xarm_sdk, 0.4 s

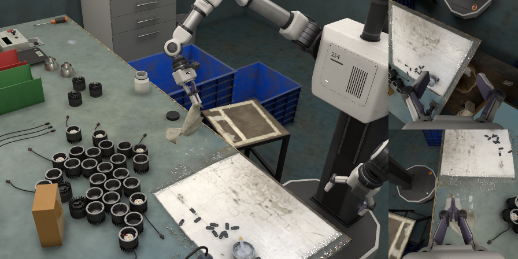R 547 -344 182, -5 65 -76, 100 8 0, 2. L 538 325 210, 0 -34 -94, -34 88 -32, 96. Camera 1404 721 1060, -50 -63 -59, -80 60 4
right.set_servo_cartesian([546.6, -343.9, 182.1, 179.9, -40.4, 94.9])
right.set_gripper_position(17)
left.set_servo_cartesian([538.2, 324.8, 209.9, -161.2, -6.6, -161.1])
left.set_gripper_position(850)

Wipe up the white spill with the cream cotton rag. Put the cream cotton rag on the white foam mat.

right.set_servo_cartesian([560.7, -383.0, 239.3, 180.3, -44.4, 95.0])
right.set_gripper_position(13)
left.set_servo_cartesian([538.1, 324.7, 210.0, -161.2, -6.6, -161.1])
